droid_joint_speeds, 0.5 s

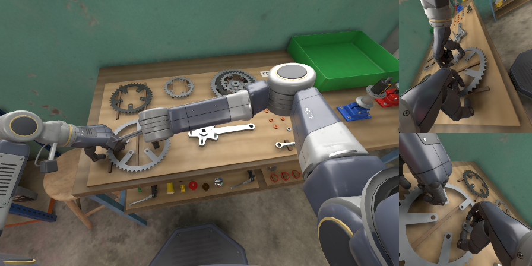R joints 4 79 -99 93 42 -72 81, 456 98 10, 0 0 -100, 95 32 0, 16, tips 17 25 106, 17 69 107, 6 43 74, -10 40 66, -21 39 60. L joints 74 49 -75 102 80 -86 -51, 415 229 12, 0 0 -100, -33 94 0, 18, tips 17 -24 106, 17 -70 107, 6 -43 74, -10 -40 66, -22 -39 60. Torso joints 511. Base. Camera 104 -9 540, 55 -8 -83, -15 -99 0

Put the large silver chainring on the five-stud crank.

[0.00, 0.00, 0.00, 0.01, 0.00, -0.01, 0.00, 0.91, 0.001, 0.010, 0.001, 0.000, -0.011, 0.000, 0.000, 0.000, 0.000, 0.000, 0.000, 0.000, 0.000, 0.000, 0.000, 0.00, 0.00, 0.00, 0.00, 0.00, 0.00, 0.00, 0.89, 0.002, -0.010, 0.000, 0.003, 0.011, 0.000, 0.000, 0.000, 0.000, 0.000, 0.000, 0.000, 0.000, 0.000, 0.000, 0.000, 0.000, 0.000, 0.000]
